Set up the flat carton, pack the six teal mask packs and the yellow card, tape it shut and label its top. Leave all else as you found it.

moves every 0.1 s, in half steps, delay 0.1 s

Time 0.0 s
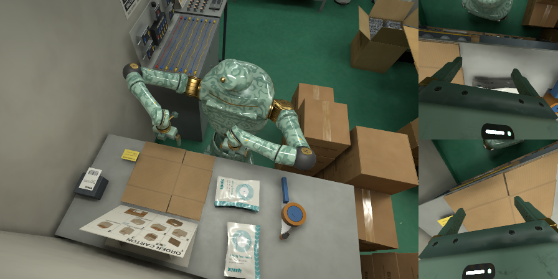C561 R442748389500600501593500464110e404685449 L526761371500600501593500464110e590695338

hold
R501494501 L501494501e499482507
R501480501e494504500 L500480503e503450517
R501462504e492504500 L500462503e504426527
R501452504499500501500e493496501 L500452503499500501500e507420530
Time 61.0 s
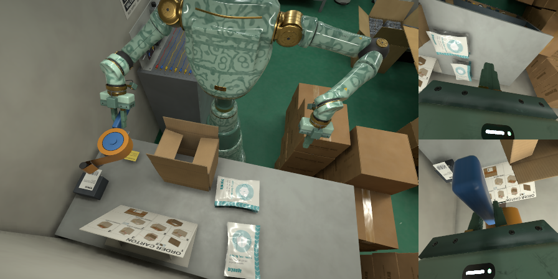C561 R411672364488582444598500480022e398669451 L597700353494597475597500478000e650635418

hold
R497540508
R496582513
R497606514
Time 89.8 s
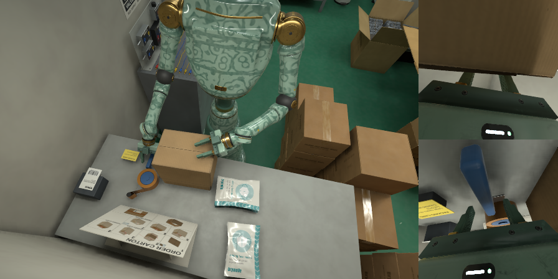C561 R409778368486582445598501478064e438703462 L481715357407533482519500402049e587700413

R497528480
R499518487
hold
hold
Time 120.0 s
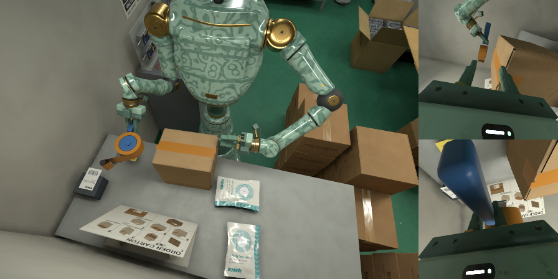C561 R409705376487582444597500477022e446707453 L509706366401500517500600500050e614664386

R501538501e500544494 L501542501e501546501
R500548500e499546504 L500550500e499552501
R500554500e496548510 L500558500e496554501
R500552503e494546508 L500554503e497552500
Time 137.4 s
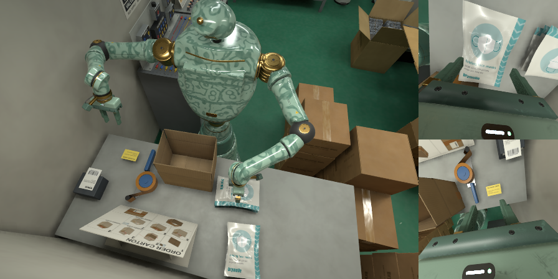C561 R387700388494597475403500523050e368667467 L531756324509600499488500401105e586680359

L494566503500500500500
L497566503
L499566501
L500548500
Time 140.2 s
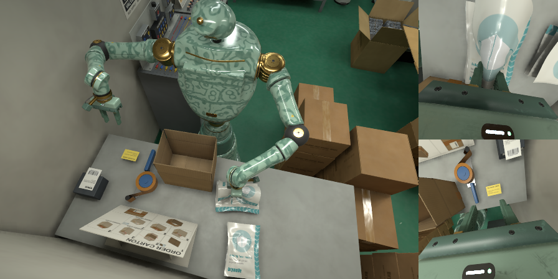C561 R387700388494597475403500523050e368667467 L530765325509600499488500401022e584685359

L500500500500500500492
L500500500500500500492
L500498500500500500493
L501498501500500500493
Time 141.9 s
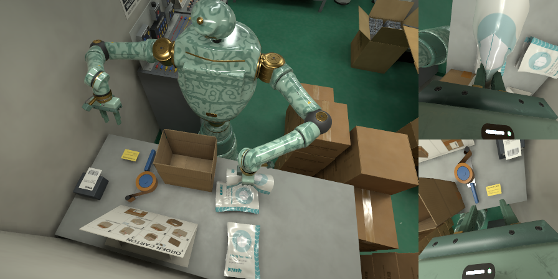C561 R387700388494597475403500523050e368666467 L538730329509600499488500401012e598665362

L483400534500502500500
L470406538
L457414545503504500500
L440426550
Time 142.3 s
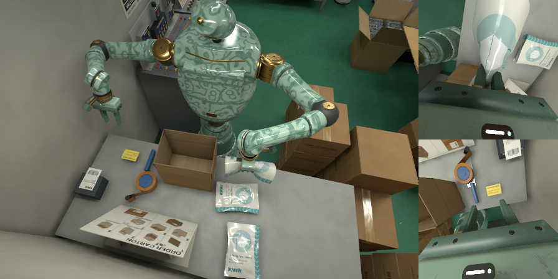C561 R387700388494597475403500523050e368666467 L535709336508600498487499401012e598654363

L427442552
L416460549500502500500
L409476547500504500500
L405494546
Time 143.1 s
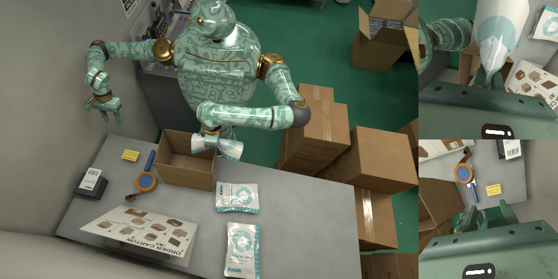C561 R387700388494597475403500523050e368666467 L500697354509600499483501401012e567647356

L399530520
L398530513
L404532505
L438556499
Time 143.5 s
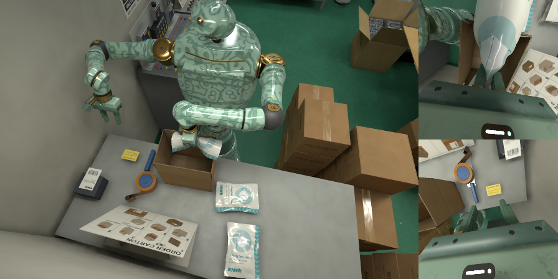C561 R387700388494597475403500523050e368666467 L479703359509600499483501401012e546650358

L477584497
L501600496
L506602497
L501600499
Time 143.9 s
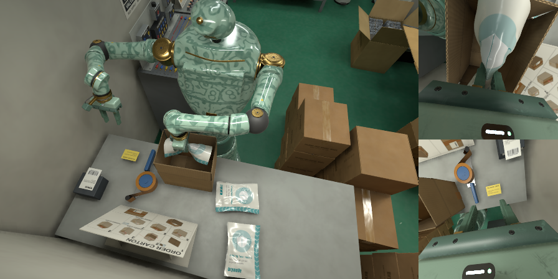C561 R388700388494597475403500523050e368666467 L471721359509600499483500401012e539664358

L499598501
L500598500
L501600499
L501600499
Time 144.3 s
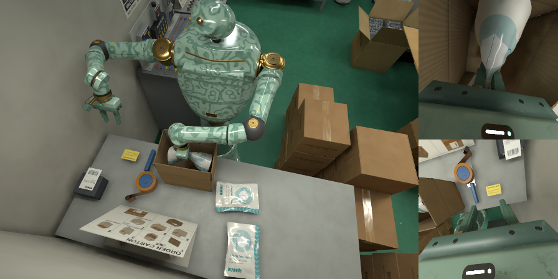C561 R387700388494597475403500523050e368666467 L471740359509600499483500401012e538673359

L500598500
L500598500
L500596500
L501580499
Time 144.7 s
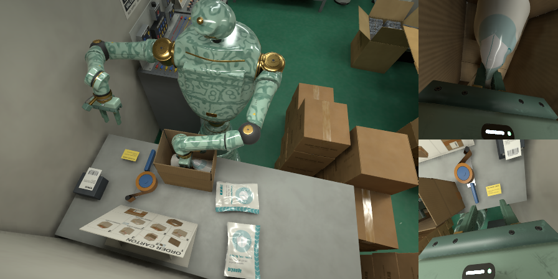C561 R387700388494597475403500523050e368666467 L471761359509600499483501401012e536686362

L500558500499500501540
L500530500500500500540
L500508500500500500520
hold
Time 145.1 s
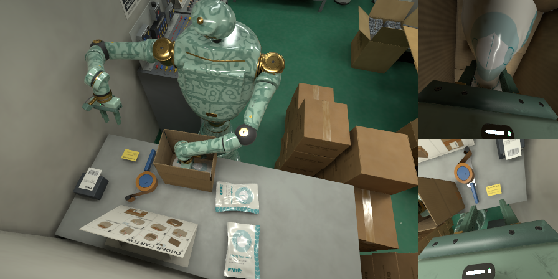C561 R387700388494597475403500523050e368666467 L471774359509600499483501402053e534694366

hold
hold
hold
L501500501
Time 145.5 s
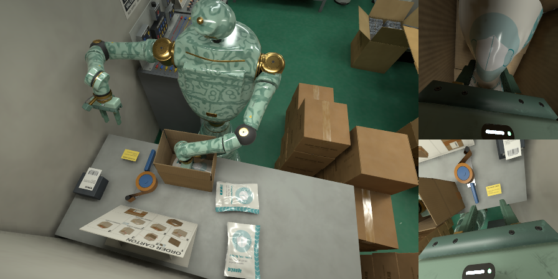C561 R387700388494597475403500523050e368666467 L471774359509600499483500402056e534694366

hold
hold
hold
hold
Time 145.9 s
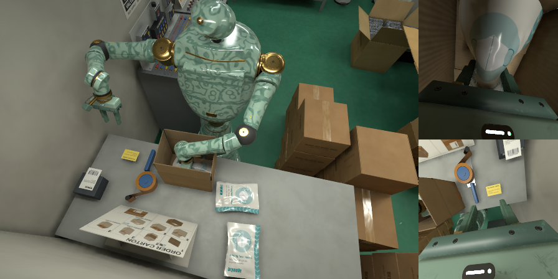C561 R387700388494597475403500523050e368666467 L471774359509600499483500402056e534694366

L500494500500500500540
L500486500500500500540
L500466500500500500530
L501446501
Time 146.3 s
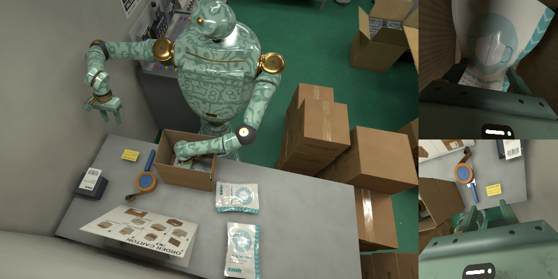C561 R387700388494597475403500523050e368666467 L471773359509600499483500402096e534694366

L501422501
L501406501
L501396501
L501394501
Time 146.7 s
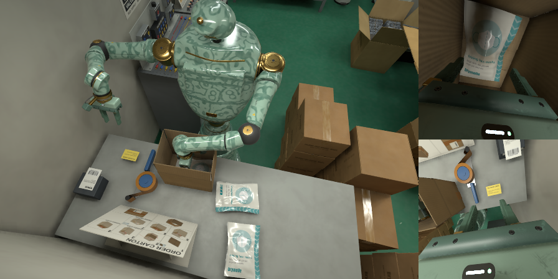C561 R387700388494597475403500523050e368666467 L471758359508600499483500401104e537685362

L501394501
L501394501
L501394501
L499394501
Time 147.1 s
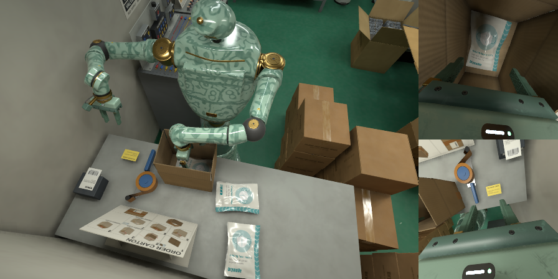C561 R387700388494597475403500523050e368666467 L471736359508600499483500401104e539671359

L500396503
L507400499
L538428482
L571458464
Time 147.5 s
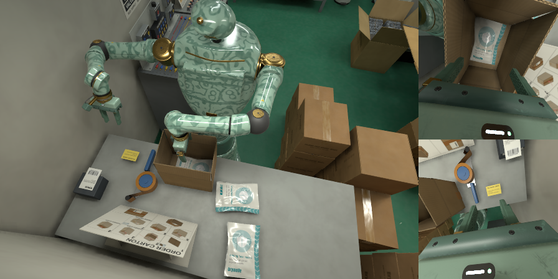C561 R387700388494597475403500523050e368666467 L472714359508600499483500401104e539657359

L591480456500498500500
L595488454
L595498457
L594508458499498499500
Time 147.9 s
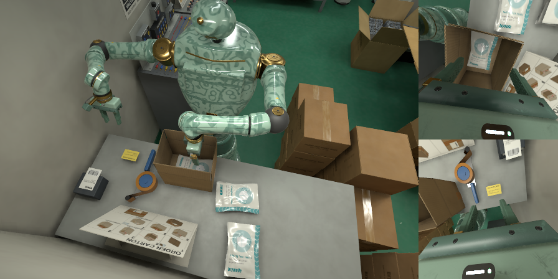C561 R388700388494597475403500523050e368666467 L488708350508600499484500401104e556653356

L589526460
L584542460501498499500
L575558460501496499500
L563568461
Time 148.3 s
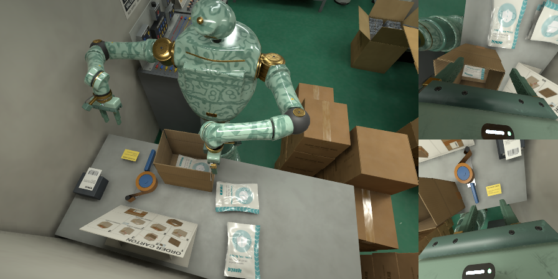C561 R387700388494597475403500523050e368666467 L509714341508600499485500401104e577657356

L553578465
L546584466
L540590466500498500500
L536590468
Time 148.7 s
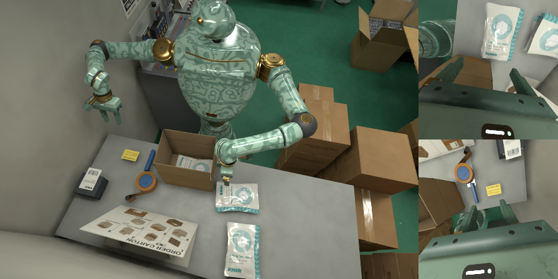C561 R387700388494597475403500523050e368666467 L519729334509600499486501401104e582664356

L533592471497498500500
L533592473497498500500
L531592475
L530586476499498501500
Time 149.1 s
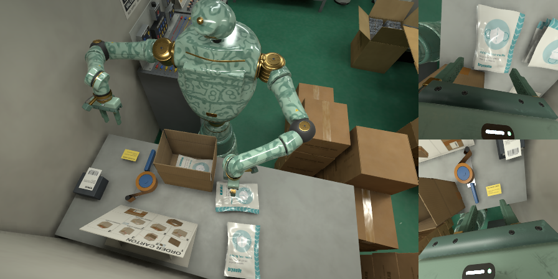C561 R387700388494597475403500523050e368666467 L526748328509600499487501401104e585675357

L519556485
hold
hold
hold
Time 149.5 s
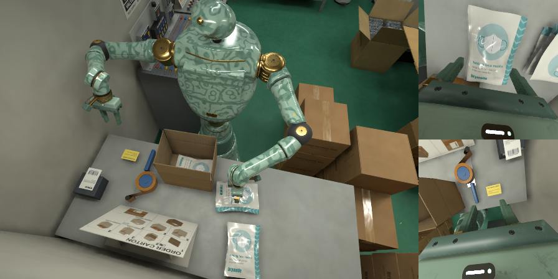C561 R388700388494597475403500523050e368666467 L530761325509600499488500401104e585681359

hold
hold
hold
L500498500
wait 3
L499534493500496500500
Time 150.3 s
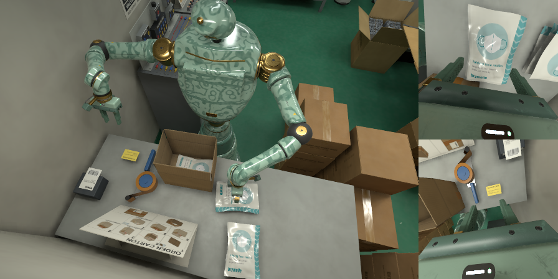C561 R387700388494597475403500523050e368666467 L530760325508600499488500401104e585681359

L499568487500492500500
L500578486500490500500
L500566486500490500500
L500556492
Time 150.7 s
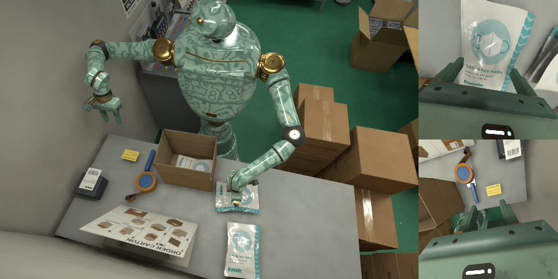C561 R387700388494597475403500523050e368666467 L530773322509600500494500400104e581688359

L500548497
L500534500
L501520501
L501514501
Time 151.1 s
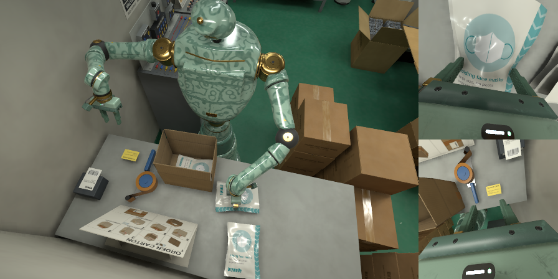C561 R387700388494597475403500523050e368666467 L530781322509600500495501400104e577694361

L500512500500500500490
L500510500500500500490
L500508500500500500490
L501504501499500501490
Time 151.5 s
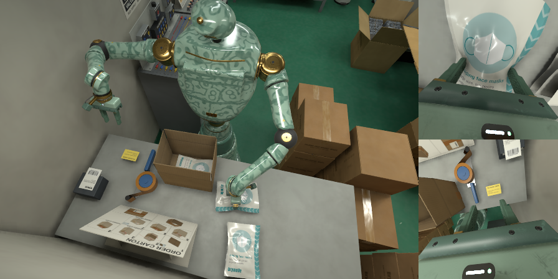C561 R387700388494597475403500523050e368666467 L530783322509600500495501400090e576695361

L503502500499500501490
L503500500499500499490
L501500499499500499490
L501498499500500500490
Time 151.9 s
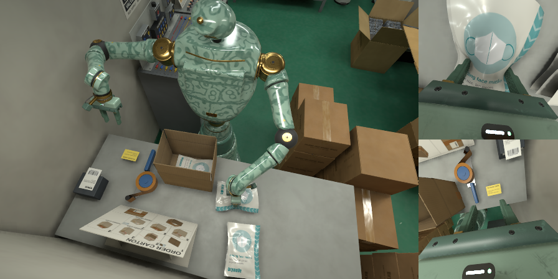C561 R387700388494597475403500523050e368666467 L530782322509600500495501400073e576695361

L501492499500500500490
L501480499499500499490
L501466499497500500490
L503442500499500501490
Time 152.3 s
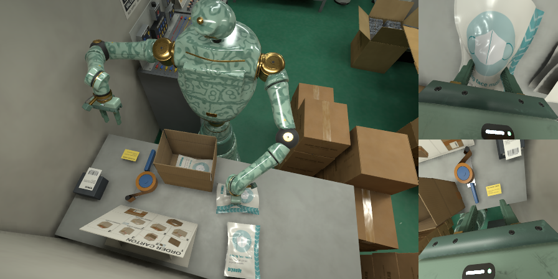C561 R387700388494597475403500523050e368666467 L530780322509600500495500400056e577693360

L501426501500500500490
L500446503501500499490
L500478500501500499490
L500496500501500501490
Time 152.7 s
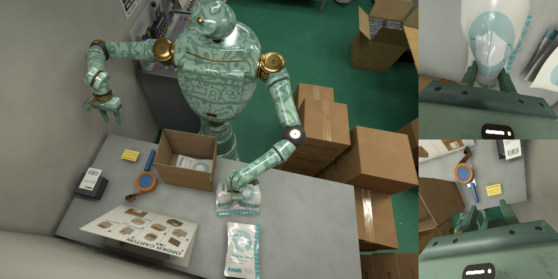C561 R387700388494597475403500523050e368666467 L530768322509600500495500400039e581687359

L500500500501500501490
L501500501500500500490
L501498501500500500490
L500498500500500500490
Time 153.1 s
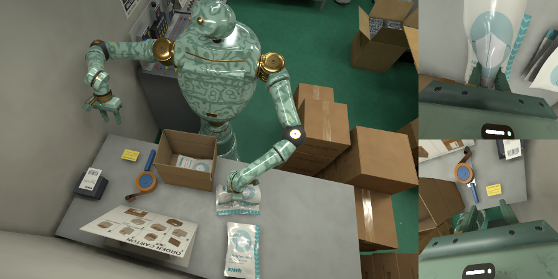C561 R387700388494597475403500523050e368666467 L530768322509600500495500400023e581687359

L500500500500500500490
L500500500500500500490
L501498501500500500491
L500498503500500500493
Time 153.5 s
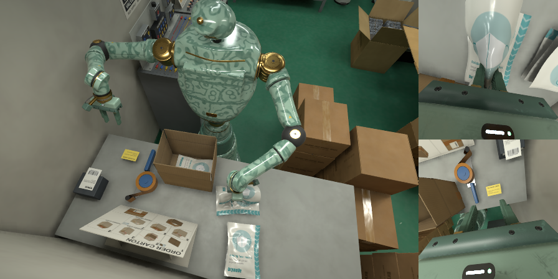C561 R387700388494597475403500523050e368666467 L530768322508600500495500400013e581687359

L499500501500500500493
L500500500500500500494
L500498500500500500494
L501498501500500500494
